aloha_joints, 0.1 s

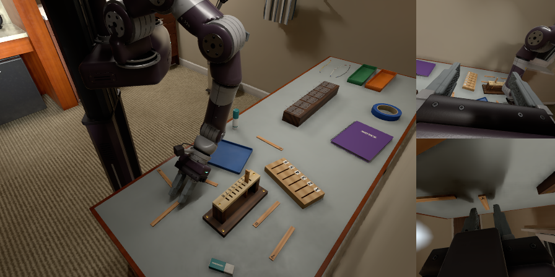R joints 35 60 53 79 92 -45 -164, 138 -436 37, -55 -47 -69, 66 -75 -2, 31. L joints -11 -5 73 101 -59 -77 -160, 372 -61 381, 37 -92 -12, -91 -38 18, 94. Torso joints 837. Base. Camera 184 -911 643, 8 77 -64, 99 -12 -2
[-0.186, -0.095, 1.279, 1.759, -1.033, -1.351, -2.789, 1.00, 0.615, 1.055, 0.927, 1.382, 1.600, -0.781, -2.855, 0.33, 0.837, 0.000, 0.000, 0.000]

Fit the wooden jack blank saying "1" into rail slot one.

[-0.185, -0.095, 1.279, 1.759, -1.033, -1.352, -2.789, 1.00, 0.624, 1.070, 0.930, 1.366, 1.581, -0.776, -2.843, 0.26, 0.837, 0.000, 0.000, 0.000]
